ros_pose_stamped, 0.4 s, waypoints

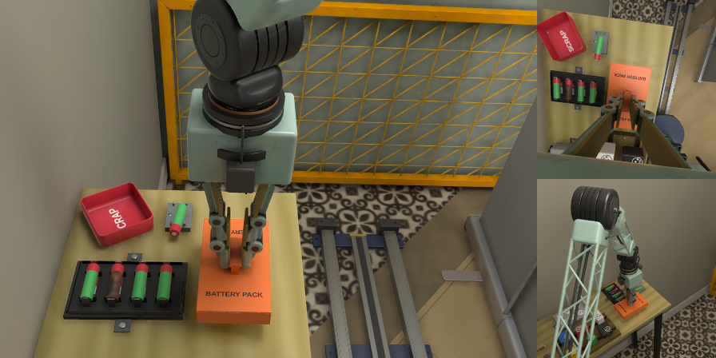R 459 -557 93, 1 0 -100, -100 0 -1, 15. Camera 463 -42 711, -6 -73 -68, -100 2 6
pose: {position: {x: 0.4591, y: -0.5567, z: 0.0929}, orientation: {x: -0.708, y: 0.707, z: -0.003, w: 0.003}}
gripper: {position: 0.0147}

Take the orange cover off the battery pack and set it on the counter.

pose: {position: {x: 0.4514, y: -0.5564, z: 0.0629}, orientation: {x: -0.711, y: 0.703, z: 0.001, w: -0.001}}
gripper: {position: 0.0001}
